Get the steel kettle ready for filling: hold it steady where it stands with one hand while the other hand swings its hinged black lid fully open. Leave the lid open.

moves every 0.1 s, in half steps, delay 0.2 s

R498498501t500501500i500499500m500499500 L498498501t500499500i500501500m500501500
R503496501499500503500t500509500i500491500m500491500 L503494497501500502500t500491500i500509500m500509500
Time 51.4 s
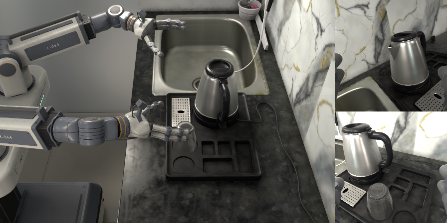C544 R502702447584529546549499413126t500425646i512574647m488574647e427691426 L502697542583507445446527420126t500575645i512426647m488426647e428697566

R510494505497498503500t500512500i500488500m500488500 L510488491500498506500t500488500i500512500m500512500
R523490511494496508500t500511500i500489500m500489500 L523480482501496510500t500489500i500511500m500511500
R533488518490494514500t500508499i500490499m500490499 L537470471501496516500t500492500i500511500m500511500
R543486522487492519500t500507500i500489500m500489500 L549464463501494521500t500493500i500511500m500511500
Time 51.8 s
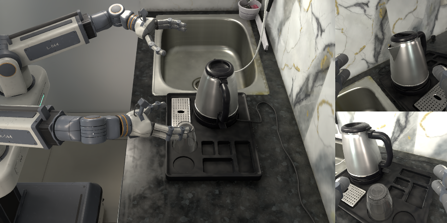C544 R503702448583531547550498413112t500435646i512564647m488564647e429690426 L504696541584509446446525420112t500565646i512436647m488436647e429696566

R547484522487490519500t500506500i500489500m500489500 L554460459501494523500t500494500i500511500m500511500
R548486524487490519500t500506500i500488500m500488500 L553462457502494525500t500494500i500511500m500511500
R549486526485492520500t500507500i500489500m500489500 L553464457502494525500t500494500i500511500m500511500
R549490526486492521500t500508500i500489500m500489500 L556468458502492525500t500493500i500511500m500511500
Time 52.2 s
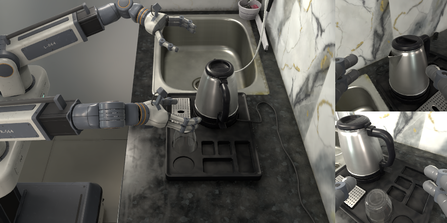C544 R514700453574547548556498417089t500444646i512550647m488550647e445679429 L516689532583525450445516418089t500556646i512450647m488450647e442681557

R549492526488492521500t500508500i500488500m500488500 L558470458502492525500t500492500i500511500m500511500
R549494526487492519500t500509500i500490500m500490500 L559476455501494523500t500491500i500511500m500511500
R547498529485490520500t500509500i500495500m500495500 L559480455501494523500t500491500i500505500m500505500
R543502528487490519500t500509500i500497500m500497500 L553486457501494523500t500491500i500504500m500504500
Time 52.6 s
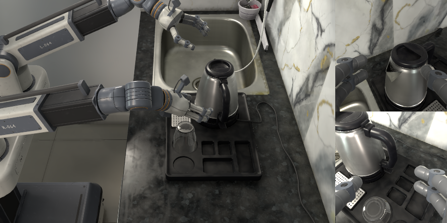C544 R523699458564560547560499420069t500452646i512538647m488538647e458672432 L526684525580538454447509416071t500549646i512461647m488461647e452671551

R537508523489492516500t500510500 L548492461502494520500t500491500
R525510519491496511500t500502499i500495499m500495499 L537496471501496515500t500499499i500504499m500504499
R515508512494498508500t500509498i500491498m500491498 L523498482501496508500t500492498i500509498m500509498
R504504507497498505500t500503500i500498500m500498500 L510498491499498504500t500497500i500502500m500502500
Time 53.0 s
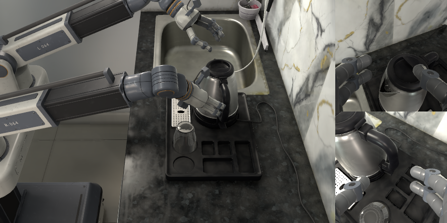C544 R532701463552573545565500424053t500463646i512533647m488533647e476665438 L539683516574551457450501414054t500538646i512466647m488466647e470661540

Rt500509499i500496500m500496500 Lt500490499i500505500m500505500
Rt500499501i500505501m500505501 Lt500499501i500496501m500496501
hold
hold
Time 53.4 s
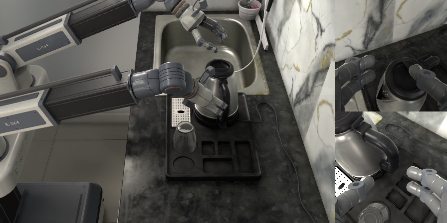C544 R533702464550574544566500425043t500469645i512529646m488529646e478665439 L540683514574553458451500413044t500532645i512471646m488471646e472660539

Ri500502500m500502500
hold
R496494499 L496494499
hold
R496494499
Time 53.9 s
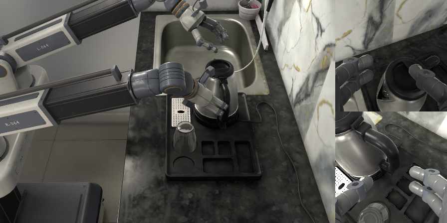C544 R533702464550574544566500425050t500466646i512533647m488533647e478665439 L540683514574553458451500413049t500534646i512468647m488468647e472660539

hold
hold
R508504504 L504500499t500494500i500505500m500505500
R519512506 L513506496t500491500i500509500m500509500
R528524514 L520516491t500493498i500505499m500505499
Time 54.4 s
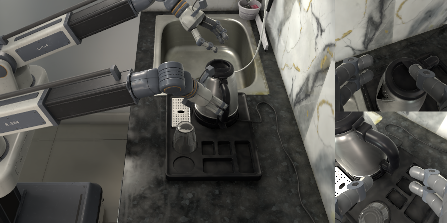C544 R533702464550574544566500425050t500466646i512533647m488533647e478665439 L540683514574553458451500413049t500534646i512468647m488468647e472660539

R532532521 L520526491t500497500i500502500m500502500
R532540525499498498500 L515532493502500499500t500495500i500505500m500505500
R530540526 L509536495i500504500m500504500
R525536523 L503534497500500500500i500505500m500505500
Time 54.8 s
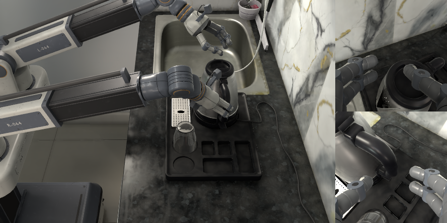C544 R540709468550574544566500425050t500466646i512533647m488533647e485671442 L545688513574553458450500413034t500526645i512474646m488474646e476664538

R521530520t500504500i500496500m500496500 L500530500t500495498i500503499m500503499
R515522514t500505500i500495500m500495500 L498520501t500489496i500509498m500509498
R508512510t500505500i500495500m500495500 L498512501t500498500i500501500m500501500
R501504504t500505500i500495500m500495500 Lt500496499i500504499m500504499
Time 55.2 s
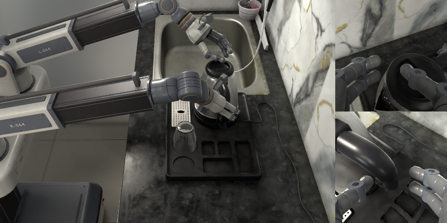C544 R545716472550574545567500425047t500468646i512532647m488532647e489676445 L545694512574553458450500413024t500520645i512479646m488479646e476669537

Rt500505500i500495500m500495500 Lt500506502i500497501m500497501
Rt500506500i500495500m500495500
R498496501t500505500i500495500m500495500
Rt500506500i500495500m500495500
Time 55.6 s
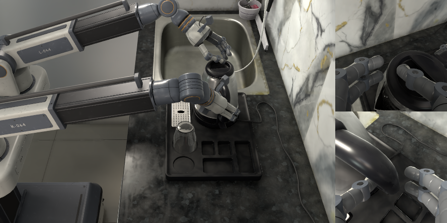C544 R545717473550574545567500425035t500474646i512526647m488526647e490678446 L546696512574553458450500413019t500518644i512481646m488481646e476671537

Rt500505500i500495500m500495500
Rt500505500i500495500m500495500
Rt500506500i500495500m500495500
Rt500500499i500495500m500495500
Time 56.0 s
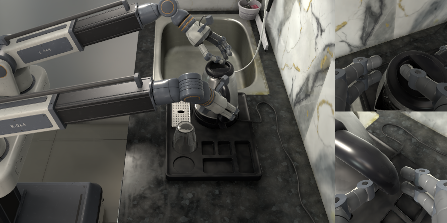C544 R545717473550574545567500425023t500480646i512520647m488520647e490678446 L545696512574553458451500413024t500521645i512480646m488480646e476671537

Ri500495500m500500499 L497498499
Rt500499499i500495500m500500499 L497502499
Ri500495500 L497506499
Ri500495500 L498506501
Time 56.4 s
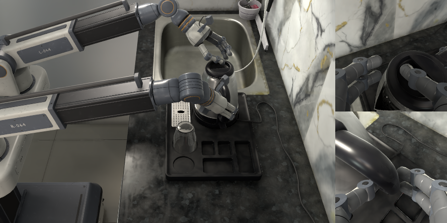C544 R545717473550574545567500425020t500480645i512515647m488519647e490678446 L545696512574553458451500413024t500521645i512480646m488480646e476671537

Ri500495500 L498506501
Ri500497500 L498506501
Rt500506498i500495498m500496499 L498506501
Rt500510496i500493496m500493498 L498496501
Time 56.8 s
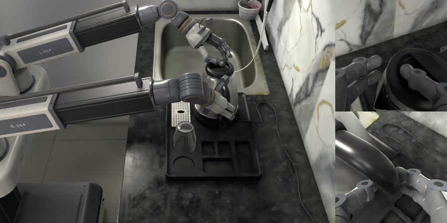C544 R545717473550574545567500425018t500479645i512510647m488519646e490678446 L546698512574553458451500413024t500521645i512480646m488480646e476672537

L498496501t500501501
Rt500509497i500493497m500493498
hold
hold
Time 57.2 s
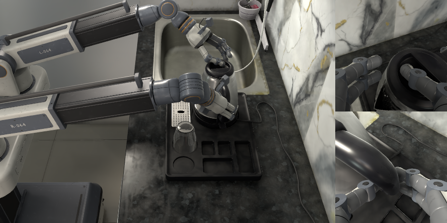C544 R545717473550574545567500425015t500481645i512509646m488518646e490678446 L546698512574553458451500413024t500521645i512480646m488480646e476672537

hold
Rt500512496i500491496m500491497 Lt500495500i500504500m500504500
Rt500514495i500489496m500489497
Ri500489495 Lt500494499i500504500m500504500
Rt500515494m500489496 Lt500494499i500504500m500504500
Ri500489495m500488496 Lt500495500i500504500m500504500
Lt500501500i500504500m500504500
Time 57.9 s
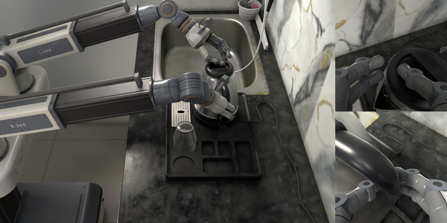C544 R545717473550574544567500425014t500482645i512509646m488517646e490678446 L545697512574553458450500413017t500517646i512483646m488483646e476672537

Rt500516494 Lt500501500i500504500m500504500
Ri500488495 Li500504500m500504500
Rt500517493i500488494m500487495 Li500504500m500504500
Li500504500m500499500
Li500504500m500499500
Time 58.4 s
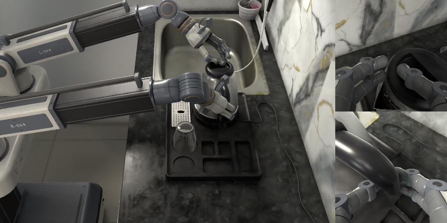C544 R545717473550574544567500425014t500482645i512508646m488517646e490678446 L546697512574553458451500413011t500517646i512488646m488488646e476672537

Rt500518492i500487494m500486495 Li500504500
Lt500498499i500501499m500502499
Lt500489496i500506497m500509497
Rt500519492m500485495 Lt500481491i500512494m500515494
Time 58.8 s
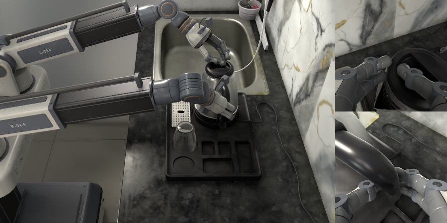C544 R545717473550574544567500425014t500482645i512508646m488517646e490678446 L546697512574553458451500413009t500517646i512493646m488487647e476672537

Rt500520491i500486493m500485494 Lt500478489i500513493m500517492
Lt500485493i500506497m500514494
Lt500483492i500503498m500516493
Lt500481491i500504499m500518492
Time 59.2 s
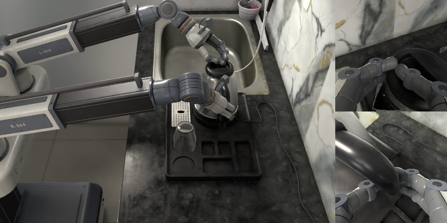C544 R545717473550574544567500425013t500482645i512508646m488517646e490678447 L545698512574553458450500413001t500513644i512502642m488489646e476672537

Lt500480490i500505498m500519491
hold
L499496503m500520491
L499494503502498499500
L498490501506498498500
L497486499510498499500
L499480496516496497500
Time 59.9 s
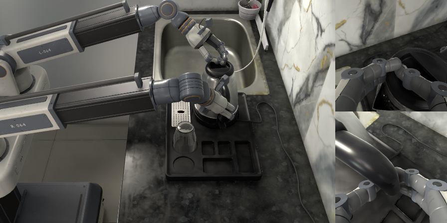C544 R545717473550574544567500425013t500482645i512508646m488517646e490678447 L546697512574554459451502413000t500513644i512505641m488489646e476672537

L498472494522494495500
L495468491525494494500
L496468487529494492500
L498468482533494491500
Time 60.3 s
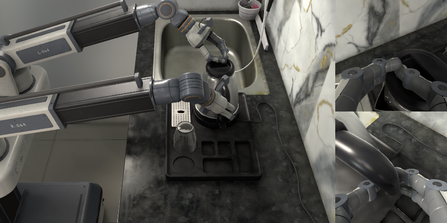C544 R545717473550574544567500425013t500482645i512508646m488517646e490677446 L546694511576556469453514413000t500513644i512505641m488488646e475668532

L498466480535494491500
L497468478535494491500
L498470475535496491500
L499472473535496491500
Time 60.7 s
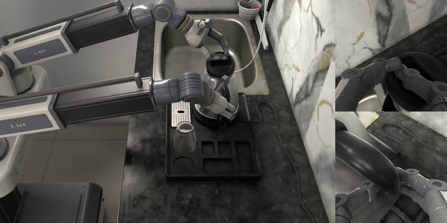C544 R545717473550574544567500425013t500483645i512508646m488517646e490678446 L546688508581557488459541418000t500513644i512505641m488488647e473662518

L499474473534498489500
L499478471536500488500
L498480469536500488500
L499482466534500489500t500481491m500522490
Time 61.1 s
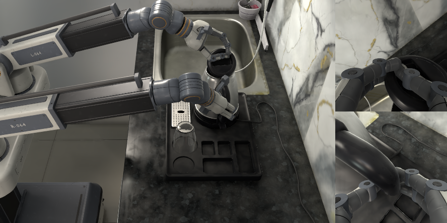C544 R545717473550574544567500425013t500483645i512508646m488517646e490678446 L546683503585553502464561429000t500513644i512505641m488487647e472660509

L499484466535502491500
L499488466535504491500
L501490464535504491500
L501492464535506491500
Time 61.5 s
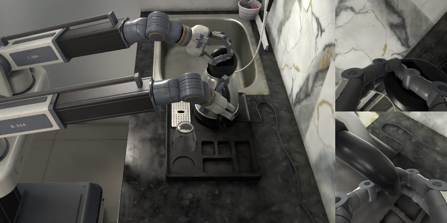C544 R545717473550574544567500425013t500483644i512508646m488517646e490678446 L547680497588545514468580449000t500513644i512505641m488487647e470661497

L500496468533506491500
L499498473527506491500i500504498m500524489
L499500477521506493500
L498500482517504494500
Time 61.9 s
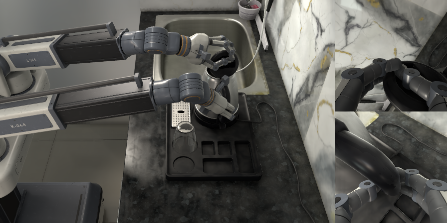C544 R545717473550574544567500425013t500483644i512508646m488518646e490678446 L547679491592535521472592471000t500513644i512505641m488487647e469665488

L498500488512502498500
hold
Rt500518492m500483494 L499498496
hold
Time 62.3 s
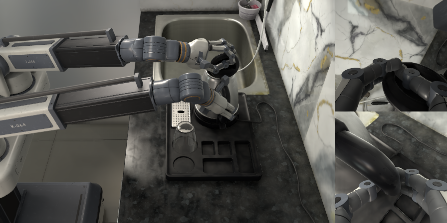C544 R545717473550574544567500425013t500483644i512508646m488518646e490678446 L547679488593530522474595483000t500513644i512505641m488486647e469668484

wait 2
L497500499t500488496i500502499m500516494
L498500494t500498499i500501500m500503499
L498496488t500501500i500499500m500499500
L496490482t500503500i500497500m500498500
L482478478500500500500t500504500i500496500m500496500
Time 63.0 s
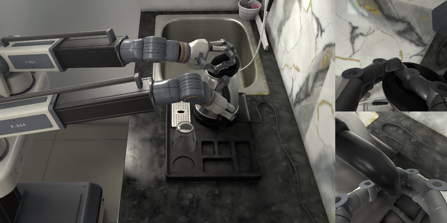C544 R545717472550574544567500425013t500483644i512508646m488518646e490678446 L548679487593530522474595483001t500513645i512505641m488485648e469668483

Rt500514494i500490495m500487495 L465468478498500501500t500508500i500483503m500493499
Rt500505499i500497499m500495499 L447462486491500503500t500506500i500480504
Rt500499500i500501500m500501500 L434464499484500508500i500481504m500497499
Rt500498500i500502500m500502500 L429474509475502513500i500488503
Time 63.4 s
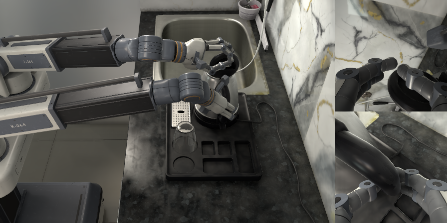C544 R545717473550574544567499425013t500483644i512508646m488518646e490678447 L543674482593530522473595482013t500519645i512496642m488481647e466665480

Rt500497500i500503500m500503500 L430482519469502514500
Rt500496500i500504500m500504500 L434488528467500515500i500497501
R497496499t500487500i500520499m500512500 L435492532467500515500t500505501i500494501m500495500
R492490496t500487500i500522500m500513500 L439496537467502515500t500513501i500486501m500487500
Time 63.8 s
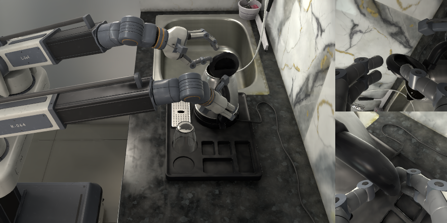C544 R545717473550574545567500425019t500480645i512511646m488521646e490678446 L529670485590541514465587465024t500521645i512481646m488480647e455656484

R487480492m500509500 L440498543467502515500t500521500i500478500m500479500
R479464480 L444502548467500515500t500521500i500478500m500479500
R470450468t500496500i500505500m500503500 L450504552467500515500
R466438454t500489500i500511500m500511500 L456508557468502517500
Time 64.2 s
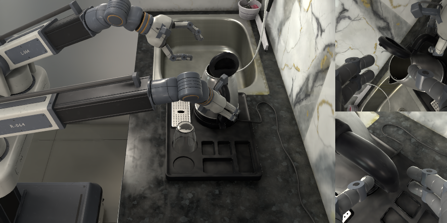C544 R544715471550574545567500425047t500467645i512531646m488532646e489676446 L516670492585553502456572446053t500536646i512466647m488465647e445651497

R466432448t500485500i500515500m500515500 L459508560468502517500
R472438448 L464510563467500515500
R479446454 L470510563467500515500
R487460466m500503500 L478510560471502514500
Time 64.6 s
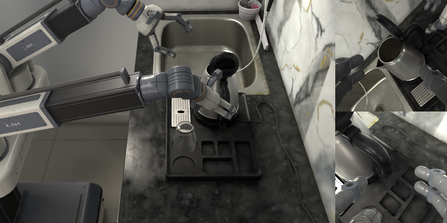C544 R537701461550574544567500425074t500454645i512545647m488545646e483664436 L507673505578561486448550430074t500546646i512455647m488455647e439649518

R491476480 L482508552475502513500
R496488489 L487506538482500508500
L491502524489500506500
R497496499 L495500510
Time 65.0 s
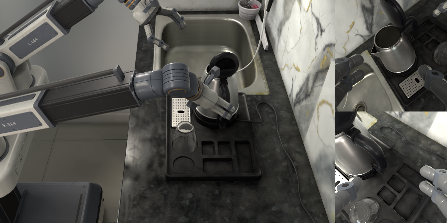C544 R535696456550574545567500425079t500452645i512547646m488547646e481660432 L503675515573564474444533424075t500546646i512455647m488455647e438650530

L497498505498500501500
hold
hold
hold
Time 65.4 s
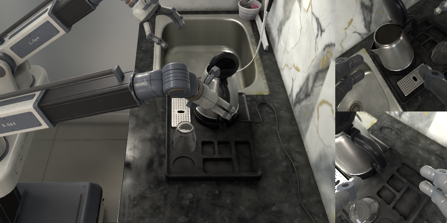C544 R535696455550574545567500425079t500451645i512547646m488548646e481659431 L503676517572564472444529423075t500546646i512455647m488455647e438650534

hold
hold
hold
hold
